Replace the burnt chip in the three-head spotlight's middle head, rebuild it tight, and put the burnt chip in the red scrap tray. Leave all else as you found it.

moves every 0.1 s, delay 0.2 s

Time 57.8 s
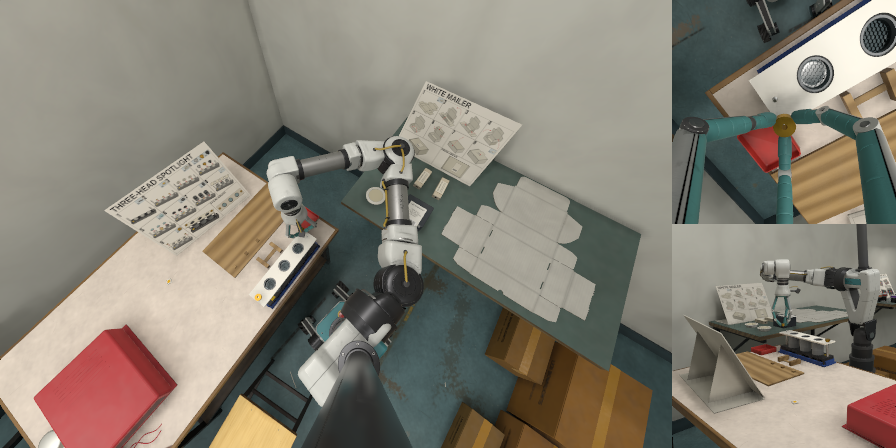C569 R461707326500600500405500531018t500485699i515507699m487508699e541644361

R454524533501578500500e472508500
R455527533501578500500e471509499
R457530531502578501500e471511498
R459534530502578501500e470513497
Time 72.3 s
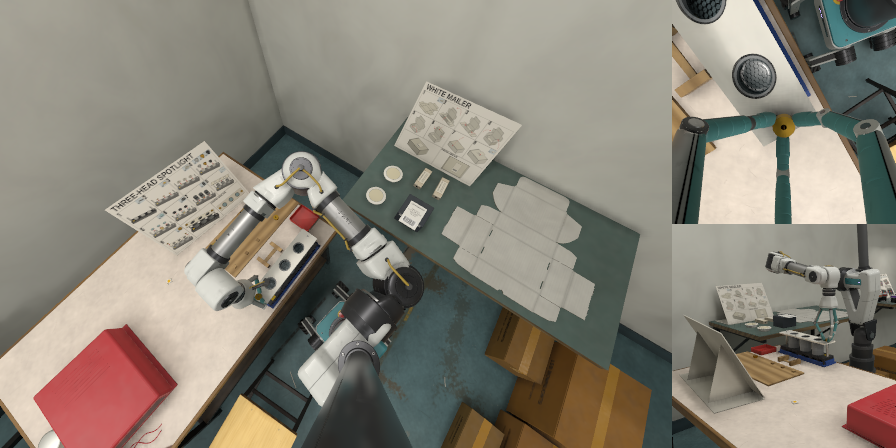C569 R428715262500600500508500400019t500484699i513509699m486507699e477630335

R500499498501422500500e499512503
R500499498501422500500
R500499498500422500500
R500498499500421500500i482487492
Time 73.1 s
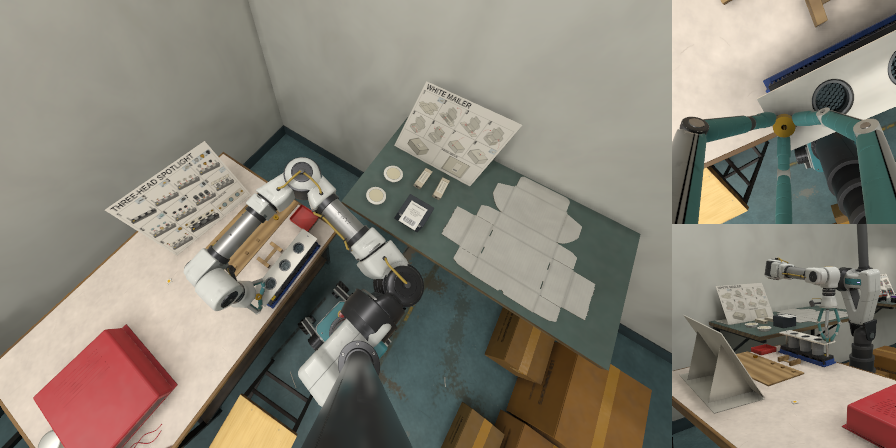C569 R428715262500600500598500518019t500484699i514508699m487508699e476638336

R499498498500422501500
R500498498500421501500
R499498499500421500500
R499499498500421500500
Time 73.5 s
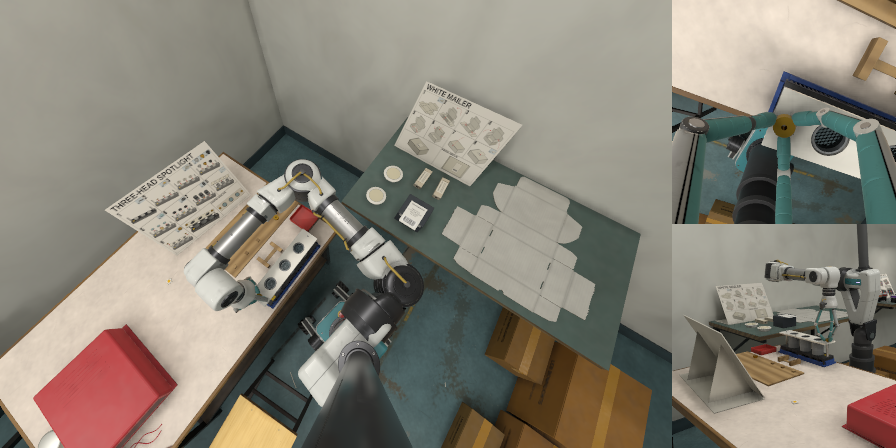C569 R428715262500600500553500585019t500484699i513508699m486508699e476640336

R499499498500422500500
R499498498500422501500
R499498498500422501500i482486492m522489491e501505501
R500498498500421500500
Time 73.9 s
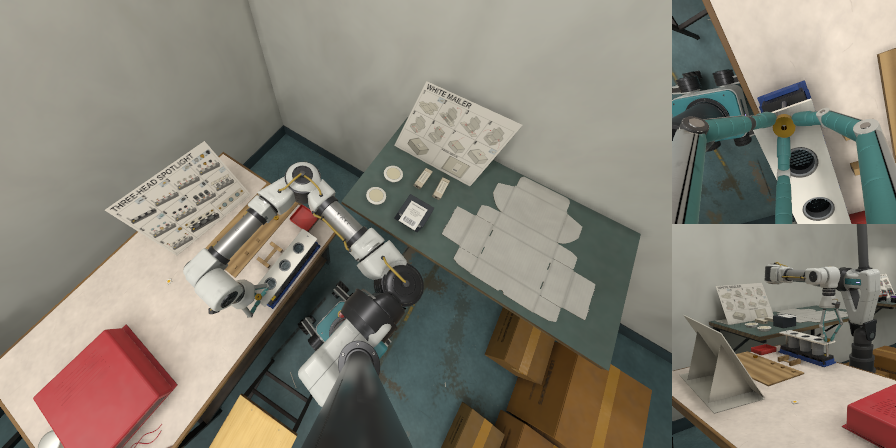C569 R428715262500600500472500596019t500484699i513508699m486507699e476643336

R500499498500421500500
R500499498500421500500
R499498498500422500500
R500498498500422500500t500511496i486490494m517492493
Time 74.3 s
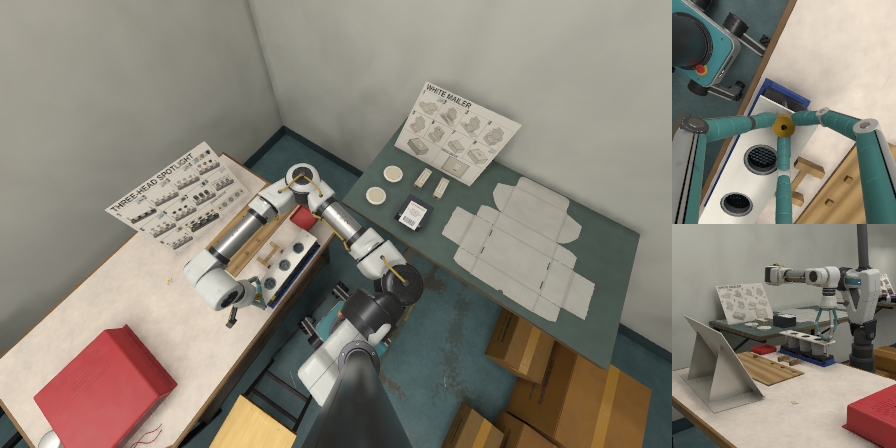C569 R428715262500600500410500543019t500484699i514508699m487508699e476645337

R500498498500422500500t500504499i495497498m506497498
R500499498500425500500t500499500i500501500m499500500
R500499498500444500500i501501500m499501500
R500499499501471500500t500499500i502501500m499502500
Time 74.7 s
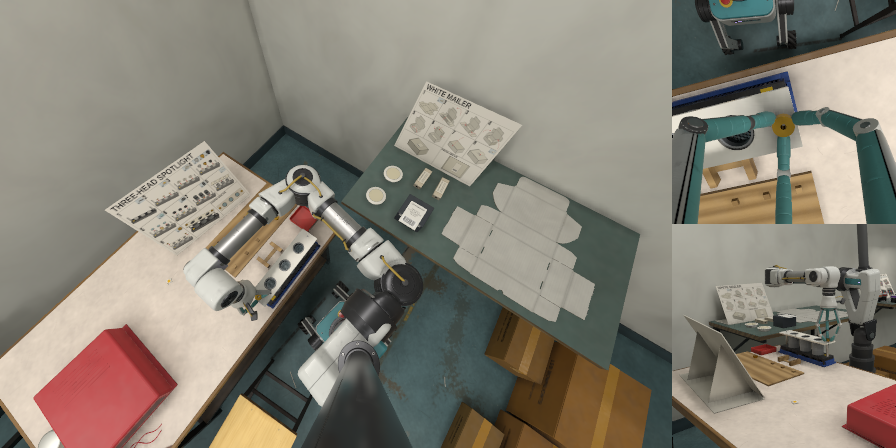C569 R428715262500600500407500463021t500483699i514509699m485507700e475647337

R500499499501509500500t500498500i502500500m499502500
R500499499500541500500t500497500i503501500m498502500e502494501
R500499499500563500500
R500499499500574500500i502501500m497502500
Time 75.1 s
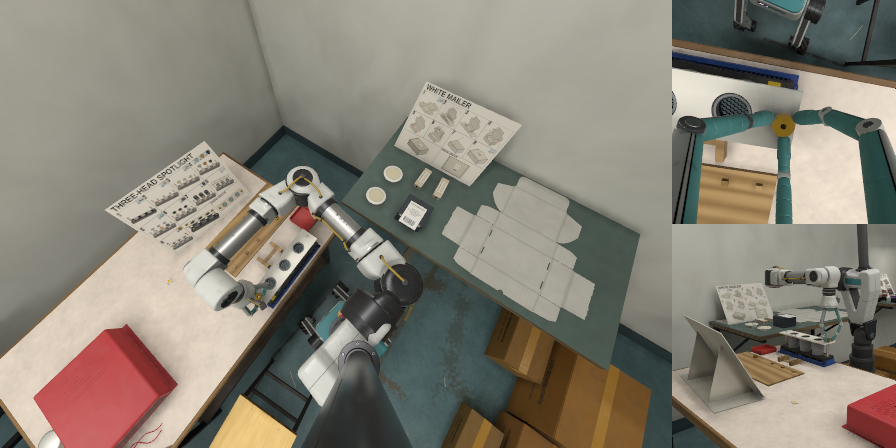C569 R428715262500600500412500453026t500480699i516509699m483510700e475647337

R500500499500577500500i502501500
R500500498500578500500
R500499498500578500500t500499500
R500499499500579500500
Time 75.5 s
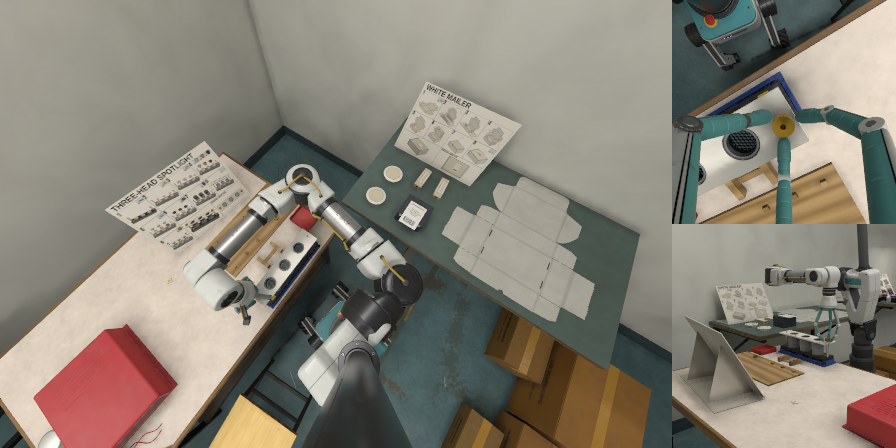C569 R428715262500600500405500530031t500479699i519511699m481511700e475645337

R500499499500579500500
R500499499500579500500
R500499499500578500500e503491502
R500499498500578500500
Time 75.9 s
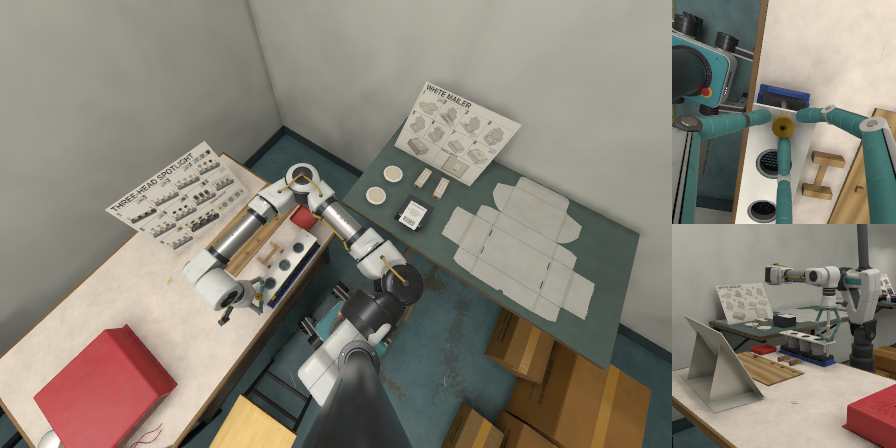C569 R428715262500600500459500591032t500478699i519511699m481511700e476644337

R500499498500578500500
R500499499500578500500
R500500499500578500500
R501500499500579500500
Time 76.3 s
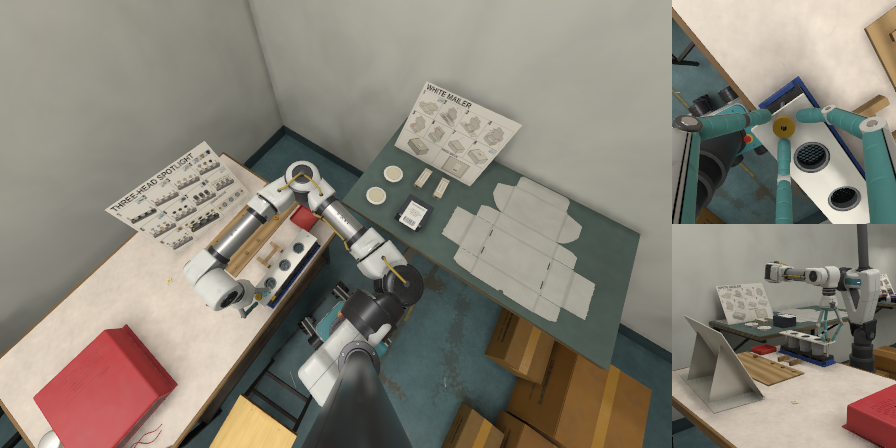C569 R428715262500600500540500592032t500478699i519511699m481511700e476641336

R500499499500579500500
R500499498500579500500
R500499498500578500500e502488499
R500499499500578500500
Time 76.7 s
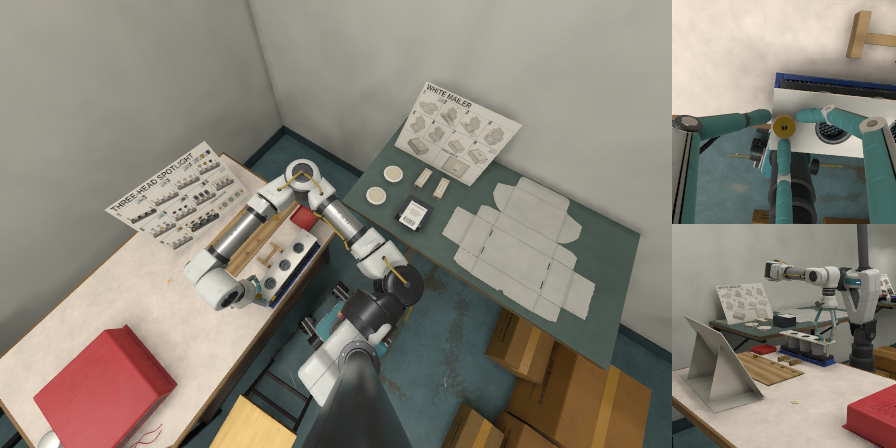C569 R428715262500600500595500531032t500478699i519511699m481511700e477638336

R500499499500578500500
R500499499500579500500
R500500499500579499500
R500499499500579499500
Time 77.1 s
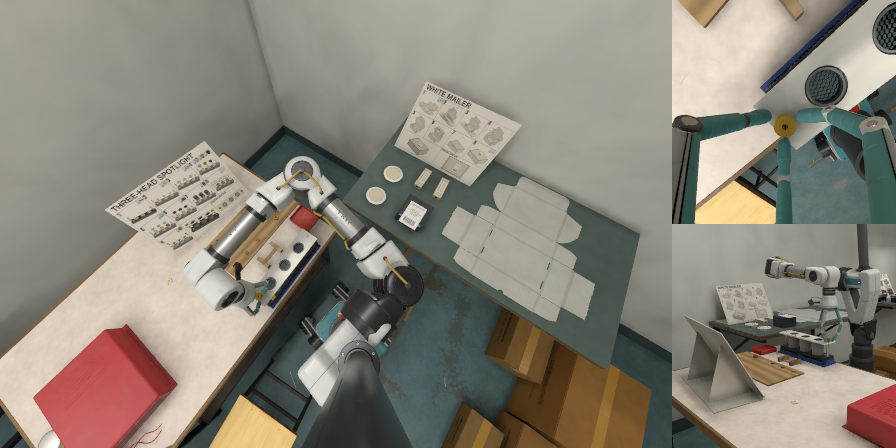C569 R428715262499600500587500451032t500478699i519511699m481511700e477634336

R500499498500578500500
R500499498500578500500t500502500i498499500m503498500e502485497
R500499498500578500500t500504500i496498500m505497500
R500499499500575500500
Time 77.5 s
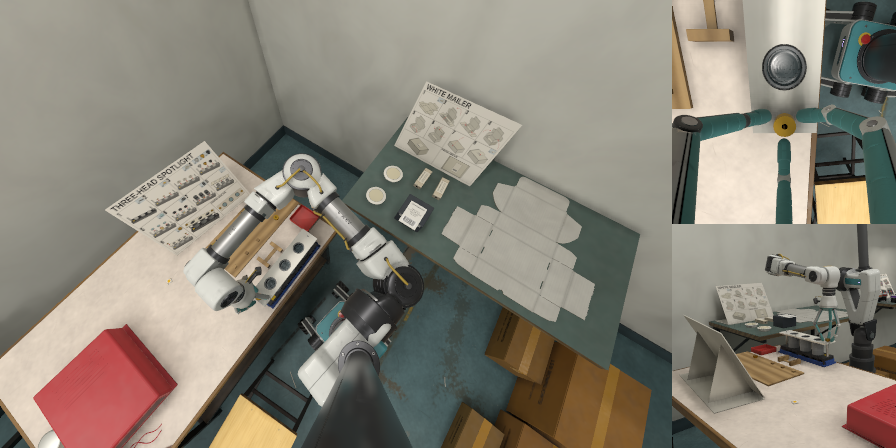C569 R428715262500600500521500402031t500478699i519511699m481511700e477631335

R500499499500555500500t500504500i496498500m505497499
R500499499500532500500t500504500i496498500m505497500
Rt500499500i499500500m501499500
Rt500505498i492496497m508495497
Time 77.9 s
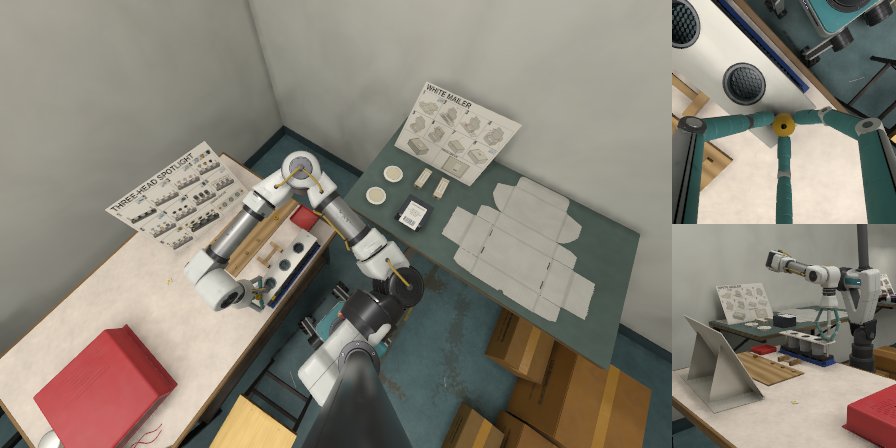C569 R428715262500600500457500410022t500482700i516509700m486509700e478626334

Rt500512496i484491494m515490493
Rt500517494i479488491m521487490
R500499499500497500500i480489492
R500499499500477500500t500515495m520488491
R500499499500454500500
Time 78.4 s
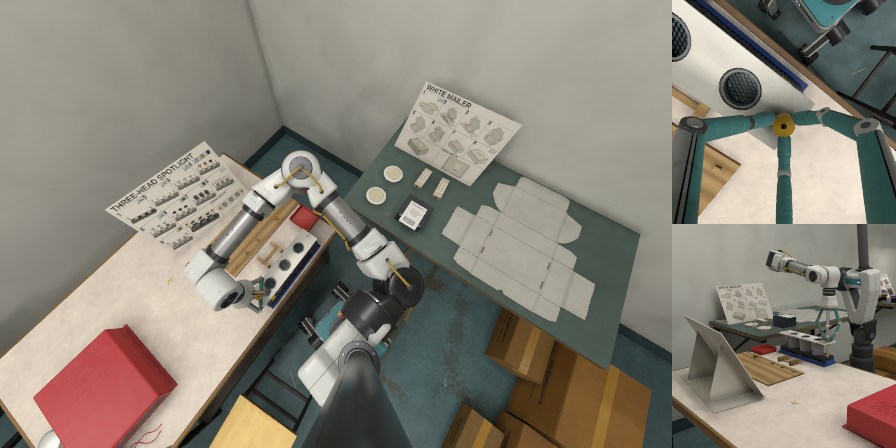C569 R428715262500600500454500411019t500483698i514508699m487508699e478626334

R500499499500435500500i481488492
R500499499500426500500
R500499498501423500500
R500499499501422500500
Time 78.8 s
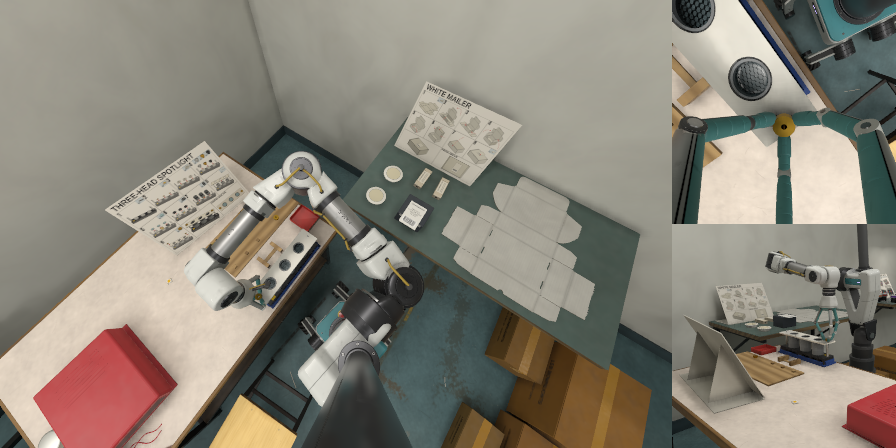C569 R428715262500600500498500400019t500484698i514509699m487508699e477630335

R500498499501422500500e499510502
R500499499500422500500
R500499499500422500500
R500499499500422500500
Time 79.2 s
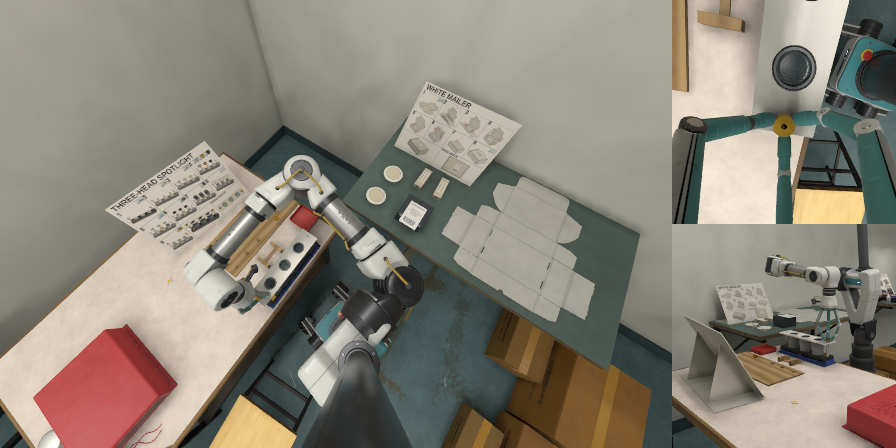C569 R428715262500600500572500431019t500484698i514509699m487508699e477634336

R499499499500421501500
R499499499500421500500
R499498499500421500500
R499499499500422500500
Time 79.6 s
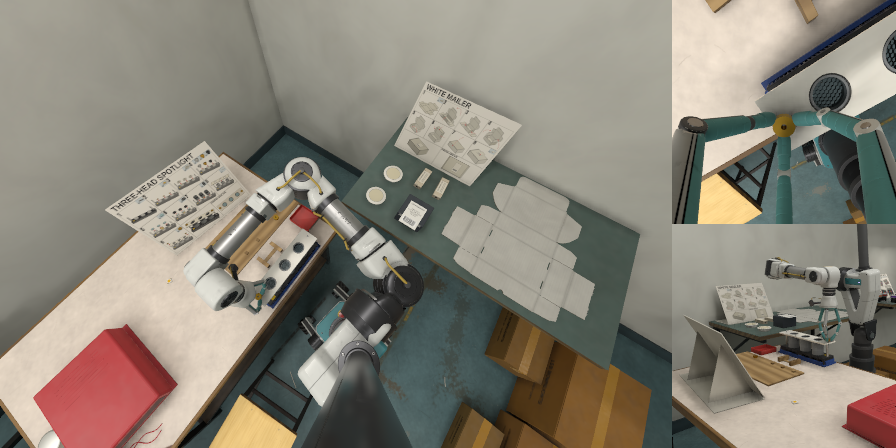C569 R428715262500600500600500507019t500484698i514509699m487508699e476638336

R499499498500422501500
R500498498500422501500e501506502
R500498498500421501500
R499498498500421500500
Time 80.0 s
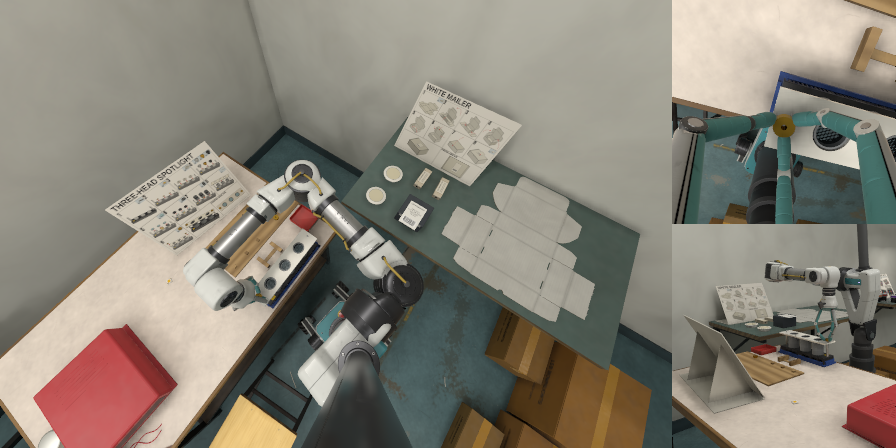C569 R428715262500600500561500579019t500484698i513509699m486508699e476641337

R499499498500421500500
R499499498500422500500
R500498498500422500500t500513496i483487492
R500498498500422500500
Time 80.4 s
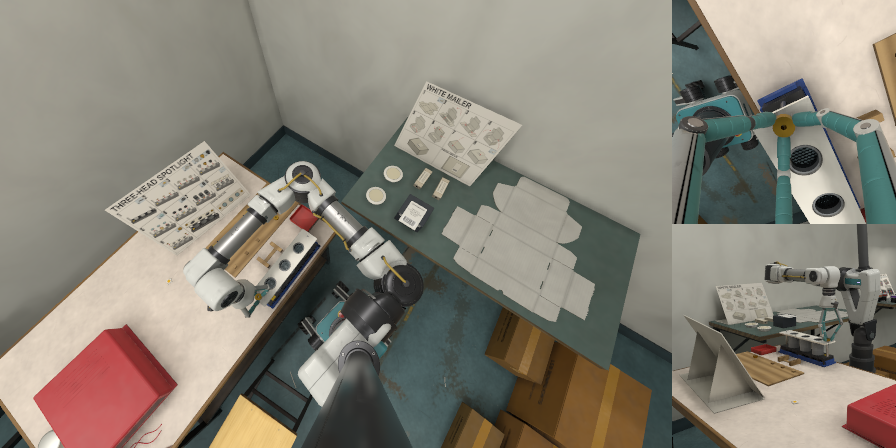C569 R428715262500600500482500598019t500484698i513509699m486508699e476643336

R500498498500421500500m522489491
R500499498500421500500
R500499498500421500500e501504501
R500499498500421500500t500511497i486491495m516491494
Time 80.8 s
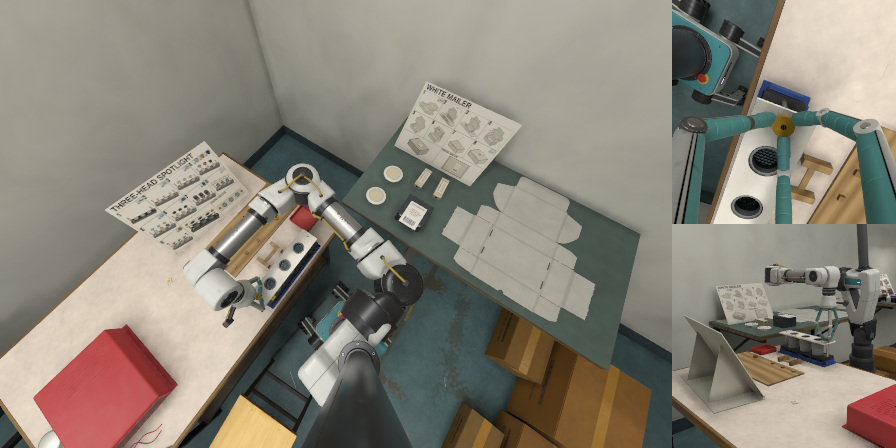C569 R428715262500600500415500553019t500483699i513508699m487508699e476646336

R500498498500421500500t500504499i495497498m505497498
R500498498500425500500t500499500i500501500m499500500
R500499498500445500500t500499500i501501500m499501500
R500499499500472500500t500498500i502500500m499501500
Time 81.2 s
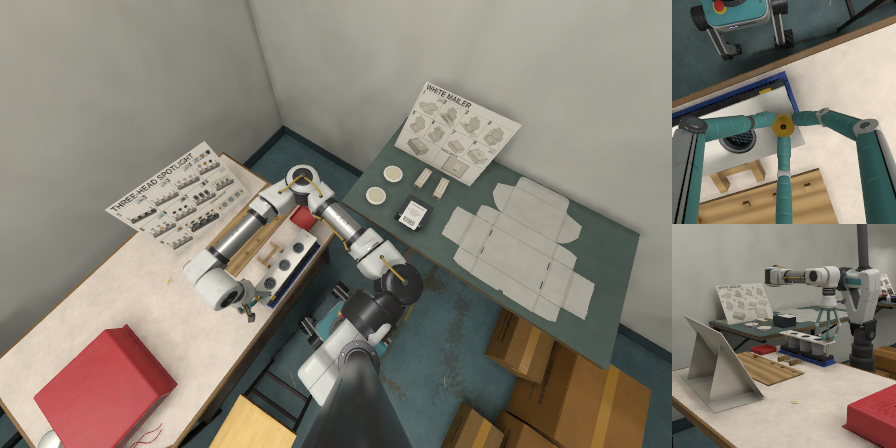C569 R428715262500600500404500472020t500483699i514509699m486508699e475647337

R500499499501510500500t500498500i503500500m499502500
R500499499501541500500m498501500
R500499499500563500500i502501500m497502500
R500500499500573500500t500499500i502501500
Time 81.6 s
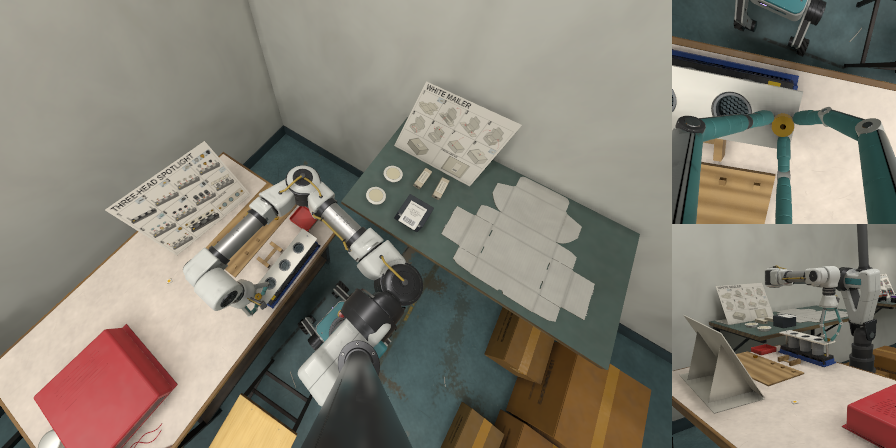C569 R428715262500600500415500447026t500480699i516509699m484509700e475647337

R500500499500577500500i502501500m498501500e503495503
R500500499500578500500t500499500
R500499498500579500500
R500499498500579500500
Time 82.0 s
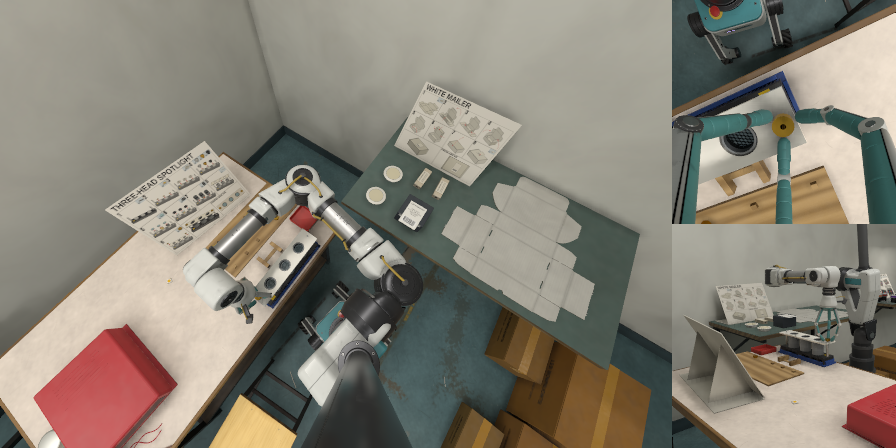C569 R428715262500600500402500520030t500479699i519511699m481511700e475646337

R500499499500578500500
R500499499500578500500
R500500499500578500500e503493502
R501500499500579500500
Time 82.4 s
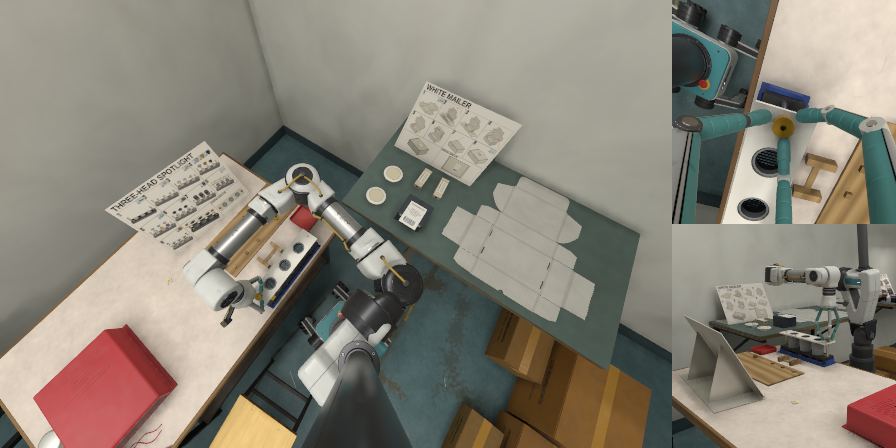C569 R428715262500600500450500586031t500478699i519511699m481511700e476644337

R501500498500579500500
R500499498500579500500
R500499499500578500500
R500499499500578500500
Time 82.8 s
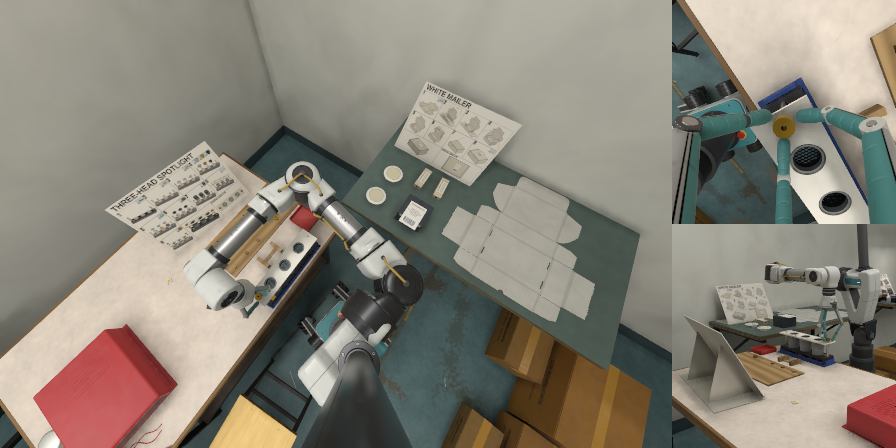C569 R428715262500600500531500595031t500478699i519511699m481511700e476641337

R500499499500578500500e502488499
R500499499500578500500
R500499498500579500500
R500499498500579500500
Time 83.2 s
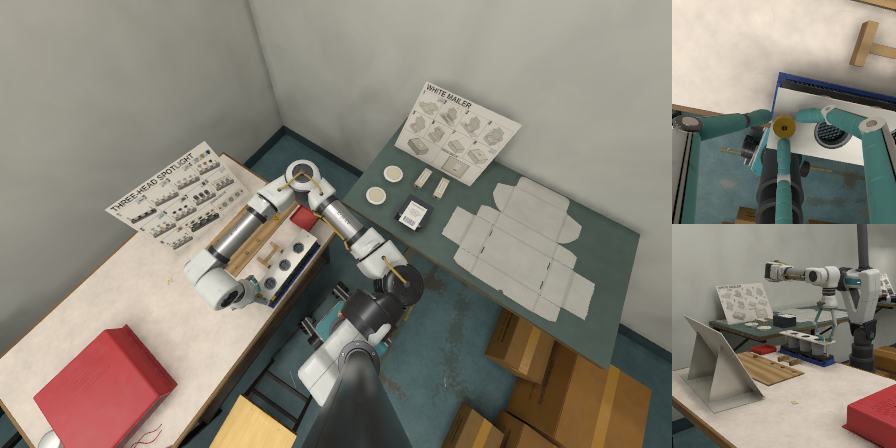C569 R428715262500600500591500541031t500478699i519511699m481511700e477638336

R500499499500579500500
R500499499500578500500
R500499498500578500500
R500500499500578499500
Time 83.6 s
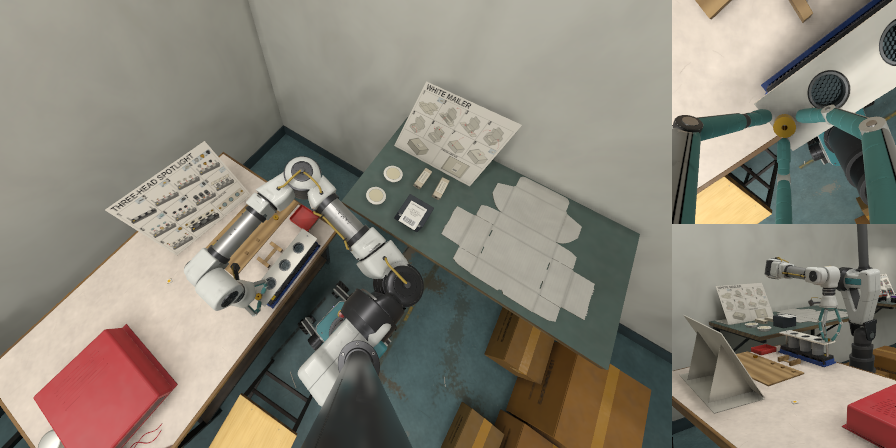C569 R428715262499600500591500459031t500478699i519511699m481511700e477635336

R500499499500578500500e503486499
R500499499500578500500t500502500i498499500m503499500
R500499498500579500500t500504500i496498500m505498500
R500499498500575500500
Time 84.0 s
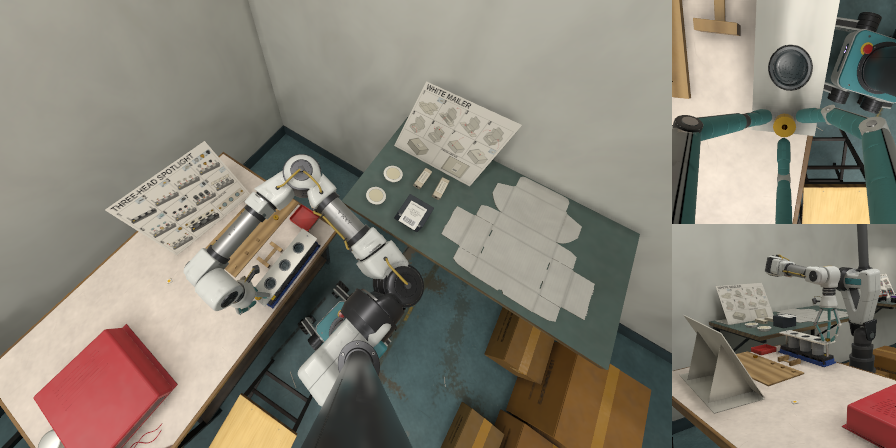C569 R428715262500600500532500405031t500478699i519511699m481511700e477631335

R500499499500555500500t500504500i496498500m504497500
R500499499500532500500t500504500i496498500m504497500
Rt500499500i500500501m500499500
Rt500505498i492496497m508495497
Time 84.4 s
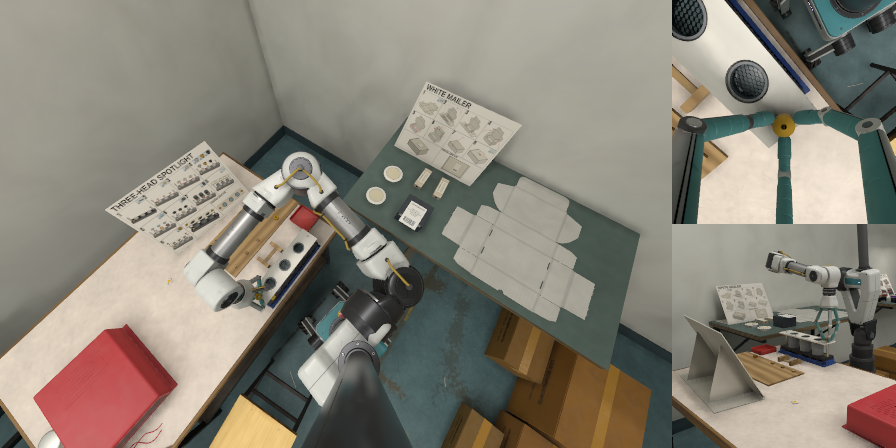C569 R428715262500600500460500408022t500482699i516509700m486509700e477627334

Rt500511496i484492494m515491494
Rt500514495i481490492m518489492
R500499499500497500500
R500499499500477500500t500513496
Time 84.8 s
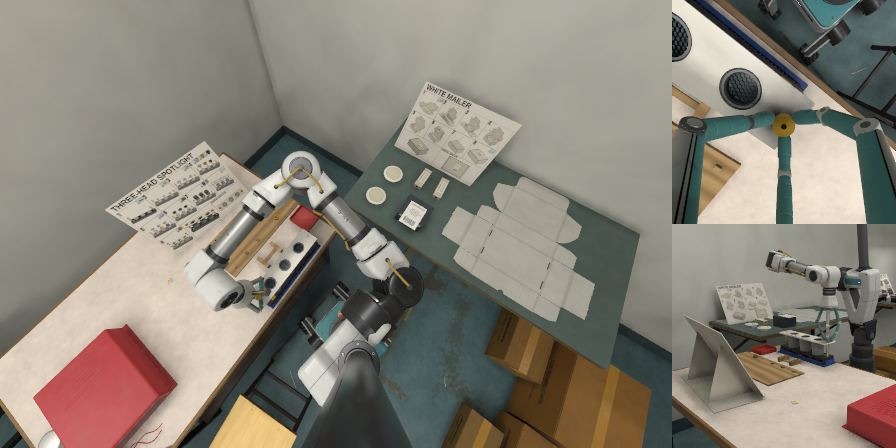C569 R428715262500600500454500411020t500483699i515508699m487508699e477627334

R500499499500454500500i481491493m517489493
R500499499500435500500
R500499499500426500500i483489492m518490492
R500499499500423500500
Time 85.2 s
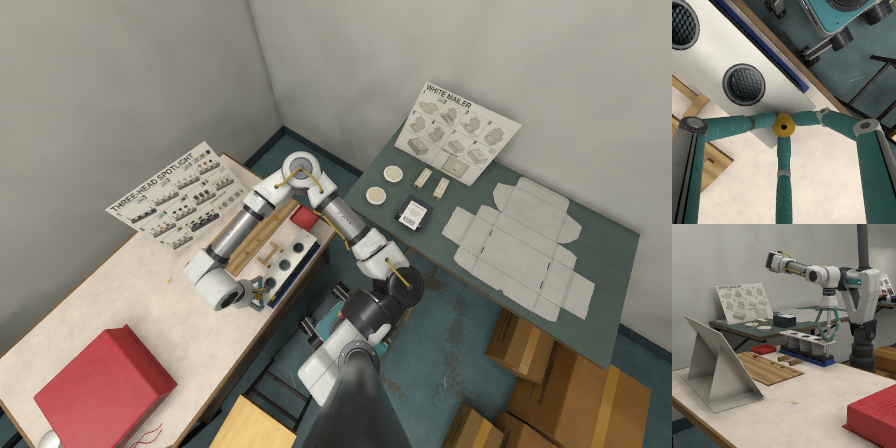C569 R428715262500600500479500402019t500484698i513509699m487507699e477629335

R500499498501422500500t500513496i482487492m520490492e499512503
R499498498501422500500t500514495m521489491
R499498498501422500500
R499498499500422500500i481487492
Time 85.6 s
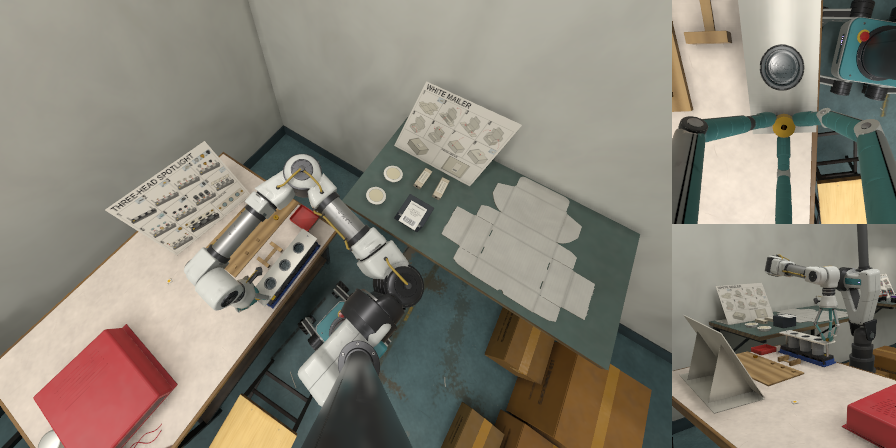C569 R428715262500600500557500418019t500484698i513509699m486508699e477634336

R500499499500422500500
R500499499500421500500
R500498499500421500500
R500498499500421500500e500507501
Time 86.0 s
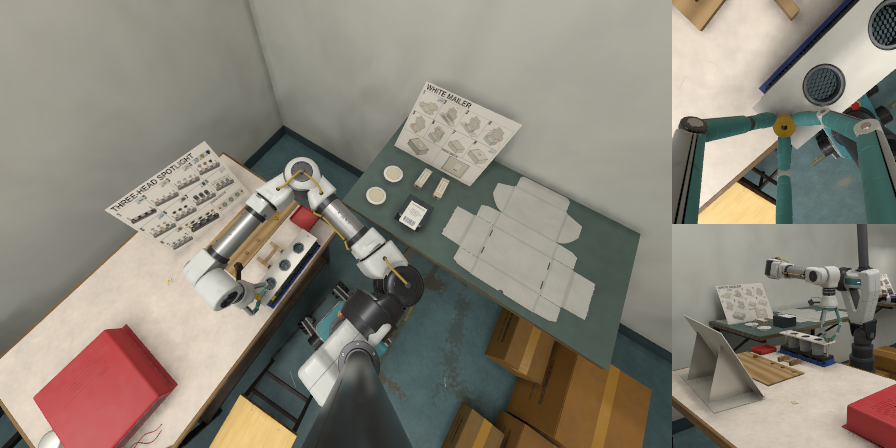C569 R428715262500600500599500486019t500484698i514509699m487508699e476637336

R500498498500422501500m521490492
R500498498500422501500
R500499498500422501500
R499499499500421500500t500513496i481486492m522489491
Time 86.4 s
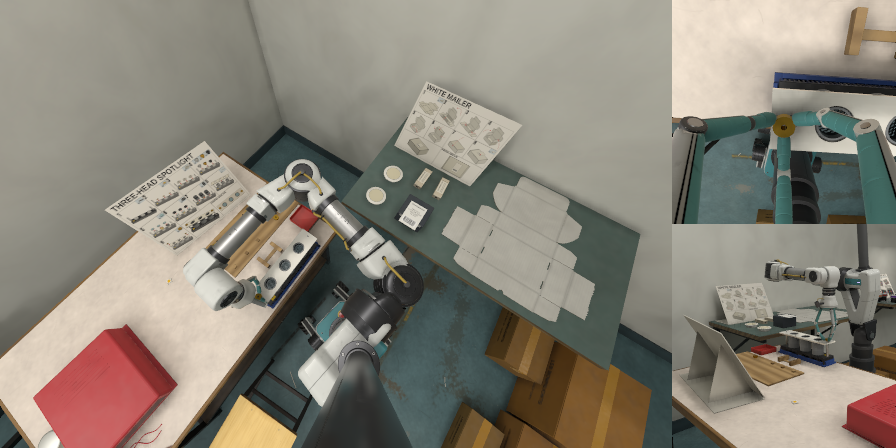C569 R428715262500600500576500565019t500484698i513509699m487508699e476640336

R499499498500421500500
R499498498500421500500
R499498498500421500500
R500498498500422500500
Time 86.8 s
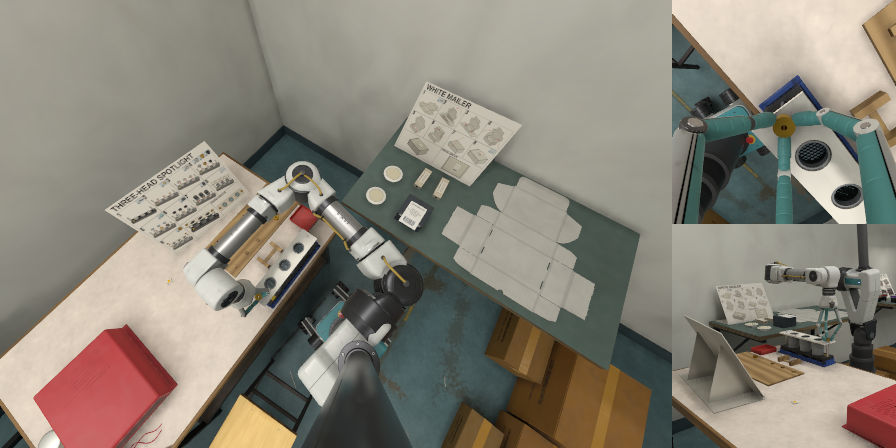C569 R428715262500600500503500600019t500484698i513508699m487508699e476643337

R500499498500422500500
R500498498500422500500e500504500
R500498498500421501500
R500498498500421501500
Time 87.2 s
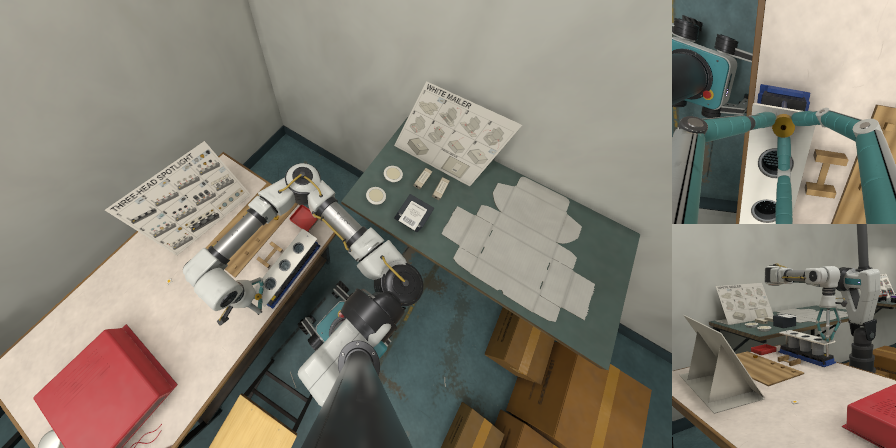C569 R428715262500600500428500569019t500484698i513508699m487508699e475645336

R500499498500421500500t500511497i486490494m517492494
R500499498500421500500t500504499i495497498m506497498
R500499498501425500500t500499500i500501500m499500500
R500498499501445500500t500499500i501501500m499501500
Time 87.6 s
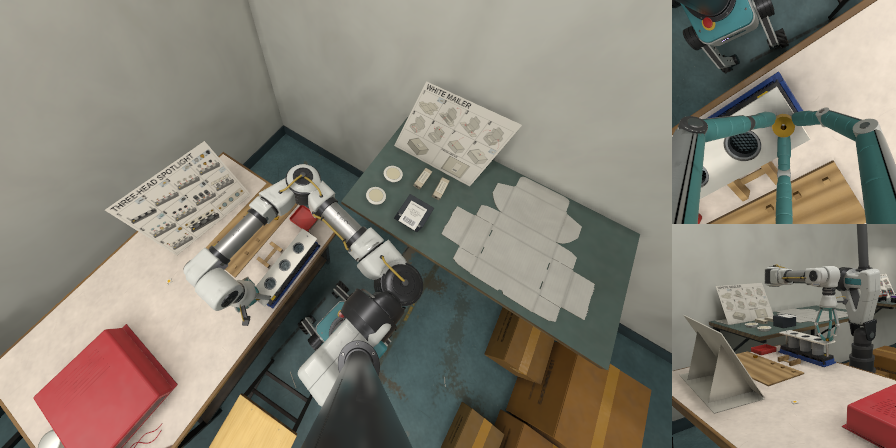C569 R428715262500600500400500492019t500483699i514508699m487508699e475647337

R500499499501472500500t500499500i502501500m499502500
R500499499500511500500t500498500i503500500m499502500
R500499499500544500500t500497500i503500500m498502500
R500499499500567500500e502495502
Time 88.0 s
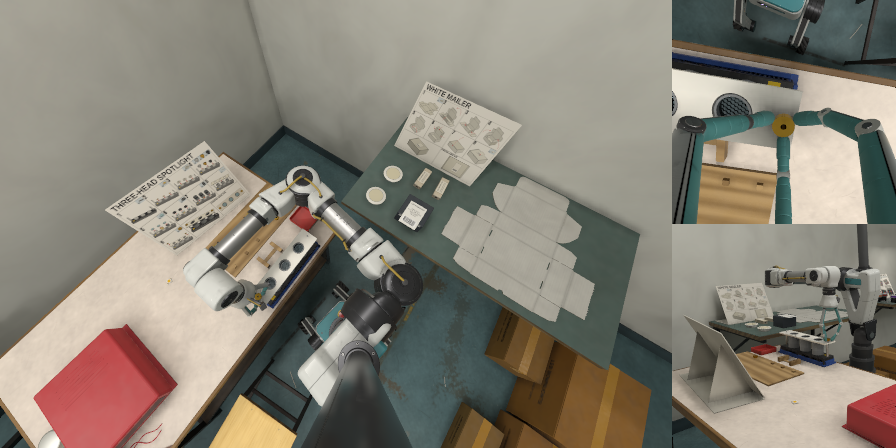C569 R428715262500600500419500441024t500481699i515510699m484509700e475648337

R500499499500577500500t500499500i502501500m497502500
R500500498500580500500m498501500
R500500498500581500500
R500500499500582500500t500499501i501501500
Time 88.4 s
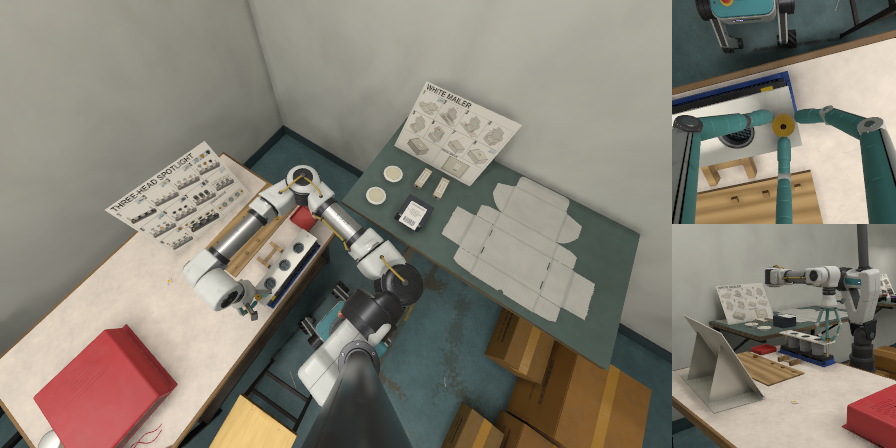C569 R428714262500600500400500503030t500479699i518510699m482511700e475646337

R500499499500583500500e503493502
R500499499500583500500
R500499499500582500500
R500500498500582500500
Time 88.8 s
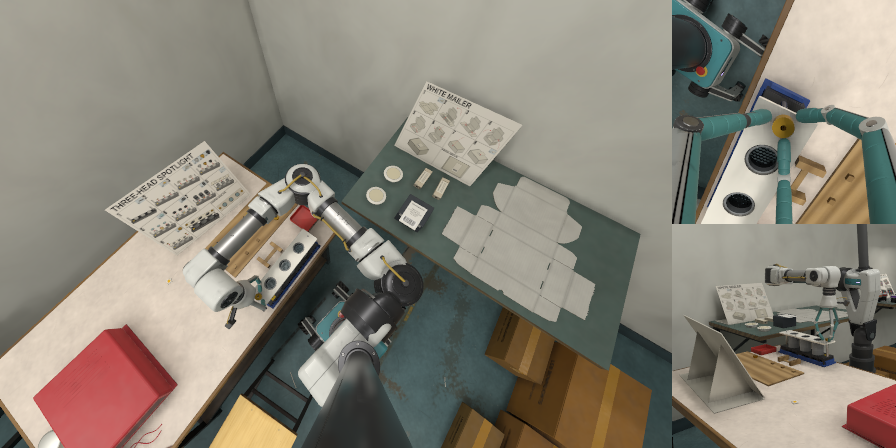C569 R428715262500600500438500579032t500478700i519511699m481511700e476644336

R500500498500582500500
R500499499500582501500
R500499499500582501500e503490501
R500499499500583500500
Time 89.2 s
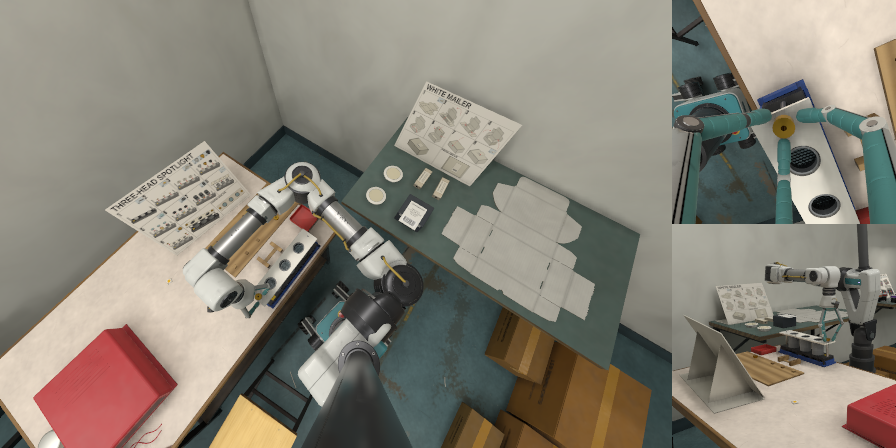C569 R428715262500600500521500598032t500478700i519511699m481511700e476642336

R500499499500583500500t500504500i498499500m503498500
R500499498500583500500t500506500i496498500m505497500
R500499499500578500500t500506500
R500499498500558500500t500506500i496498500m505497500
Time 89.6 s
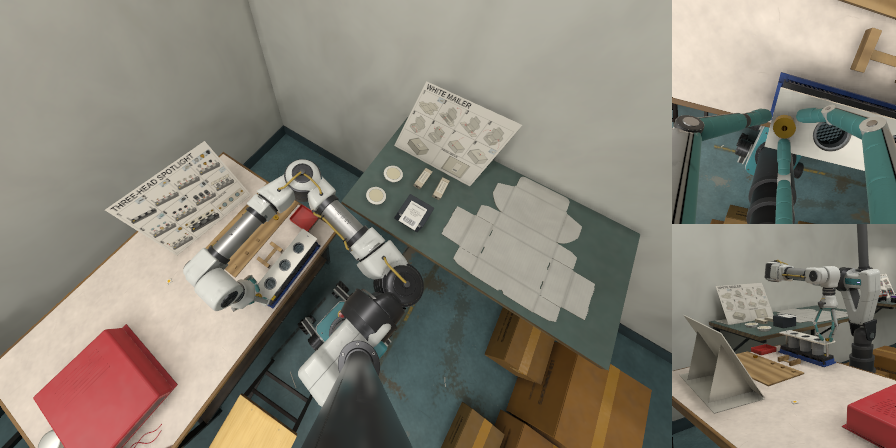C569 R428715262500600500589500546029t500480700i518511699m482510700e476639336

R500500499500534500500t500501500i496497500m500500499
Rt500503499i498499499m502498499
Rt500508497i491495497m510493496
Rt500514495i485493494m516489494
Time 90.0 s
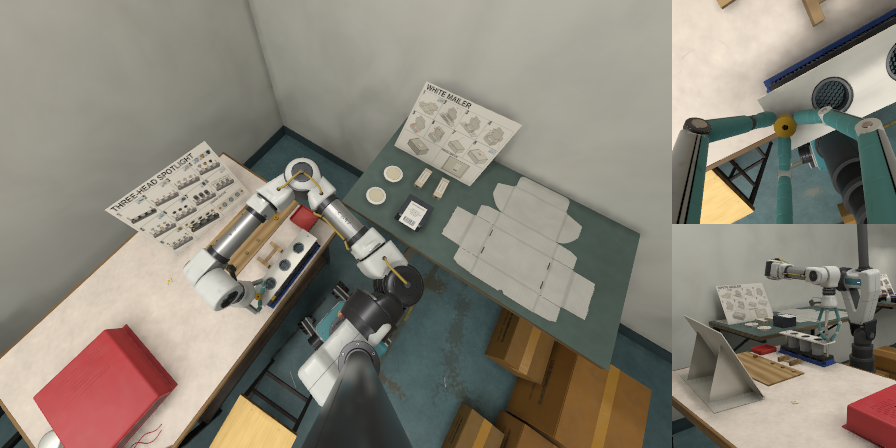C569 R428715262500600500599500488022t500484700i516509700m485510700e477637336

hold
R500499499500496500500i485493495
R501499498500476500500m515489494
R501499498500452500500i484493495m516489494
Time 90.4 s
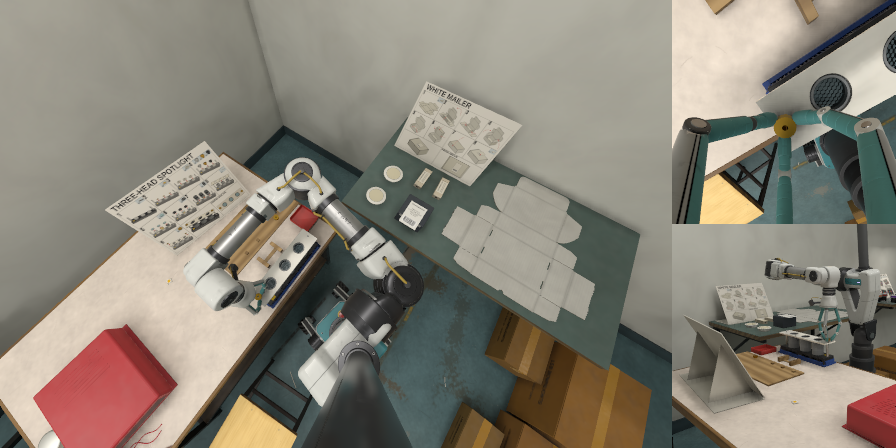C569 R428715262500600500599500486019t500485699i515508699m486509699e477637336

R501499498500433500500i484492494
R500499498500423500500t500514495i484490494m519490493e500508501
R500498498501420500500t500516495i483489493m521490492
R500498499501419500500t500517494i482488492m523489491
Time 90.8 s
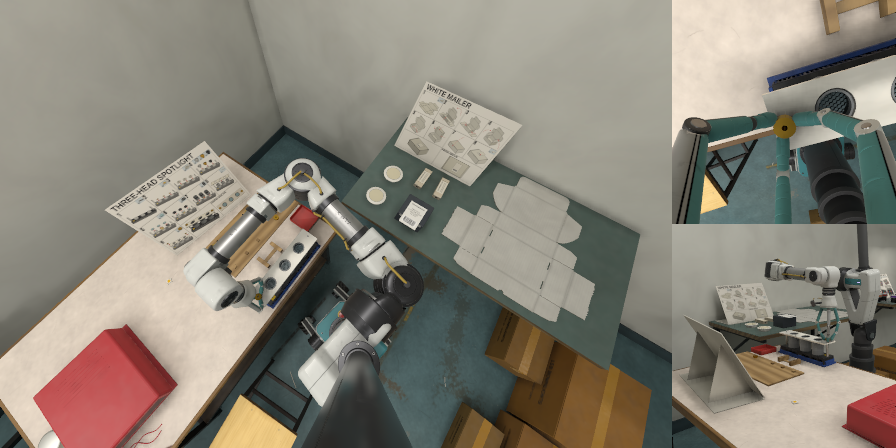C569 R428715262500600500594500533019t500485699i513509699m485507699e477640336

R500499499501419500500
R500499499500418500500t500516494
R500499499500418500500i482488492
R500498499500418500500
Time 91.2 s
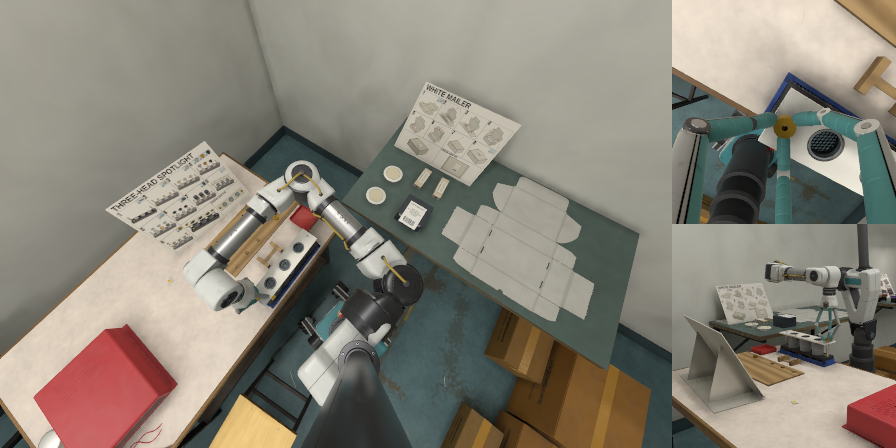C569 R428715262500600500537500593019t500486699i513509699m485508699e476642337

R500498499500419500500
R500498499500419500500
R499499499500418500500
R499498499500418500500
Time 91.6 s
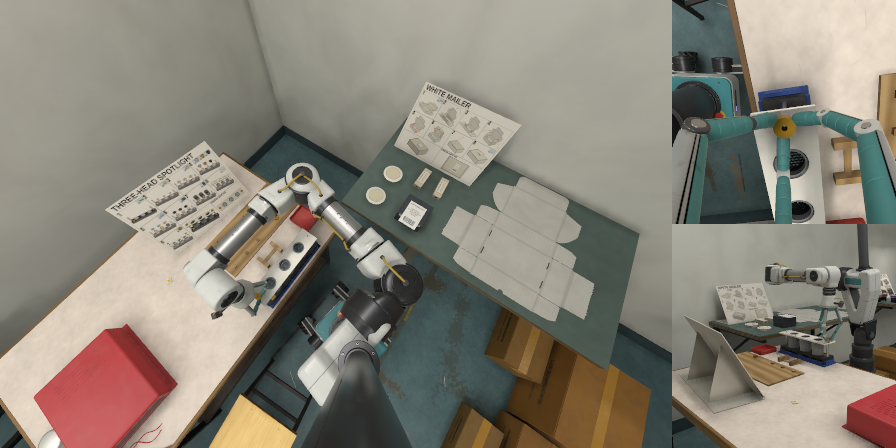C569 R428715262500600500452500588019t500485699i513509699m485508699e476645337

R499498499500418500500
R499498499500419500500e501504502
R499497499500418500500m523490491
R499496498500422500500
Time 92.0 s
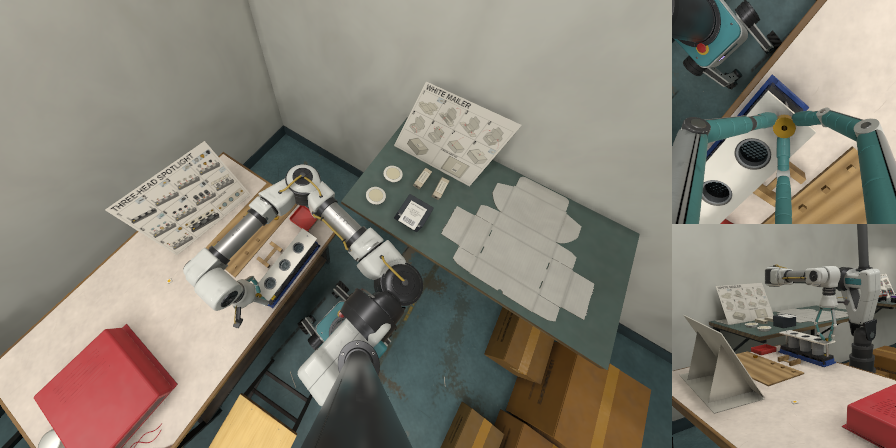C569 R428715262500600500402500520019t500485699i514508699m486508699e475647337

R499496498500442500500
Ri480489492m521487491
hold
Rt500513496i481491493m517487493
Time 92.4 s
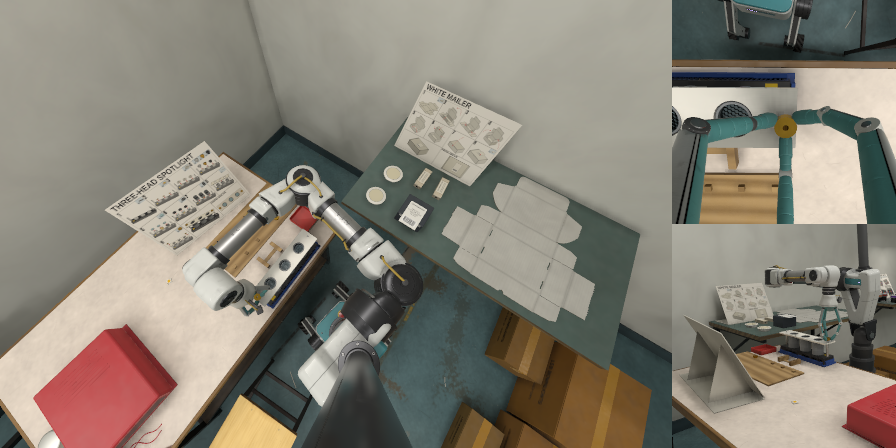C569 R428714262500600500415500447019t500486699i515508699m488510699e475647337

Rt500510497i485493495m514490494
Ri485493495m514490494
R500498499
R500488499
